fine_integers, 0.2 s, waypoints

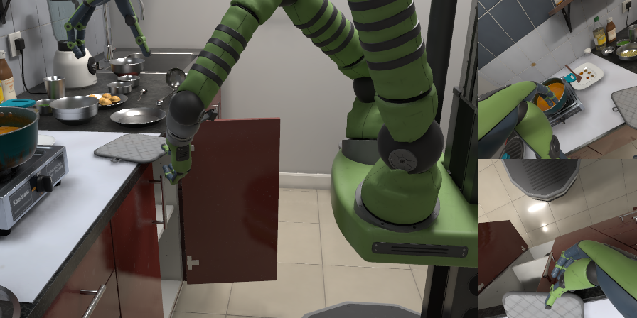R 608 -44 867, 56 -75 -34, -21 27 -94, 37, tips 15 15 146, 23 67 144, 6 68 143. L 648 174 1181, 0 0 -100, -100 0 0, 118, tips 15 27 141, 23 -110 144, 6 -110 144. Camera 283 1194 1363, 10 -92 -37, -99 -11 -1
60816,-4412,86710,-7310,21973,-15409,3737,1496,1501,14645,2280,6709,14365,591,6766,14343,64840,17409,118072,22200,-22201,-21,11810,1512,2746,14094,2315,-11017,14383,612,-11027,14370

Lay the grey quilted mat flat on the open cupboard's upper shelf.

61601,-5570,86727,-7313,21976,-15409,3181,1496,1901,14645,2280,6360,14365,591,6416,14343,64839,17421,118067,22214,-22208,-22,11810,1511,2745,14095,2316,-11017,14383,611,-11025,14371
